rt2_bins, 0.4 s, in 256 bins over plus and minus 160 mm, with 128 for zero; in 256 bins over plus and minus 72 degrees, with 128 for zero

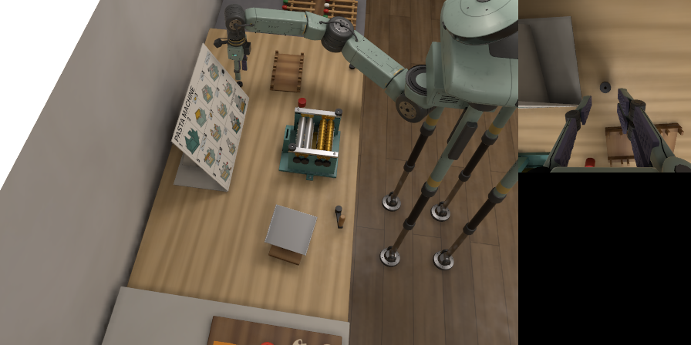R 865 -132 86, -1 1 -100, -5 -100 -1, 42. Base. Camera 561 1107 1387, 10 -52 -85, -99 -16 -2

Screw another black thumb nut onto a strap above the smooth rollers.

0 131 127 112 128 128 131 165 128 128 128
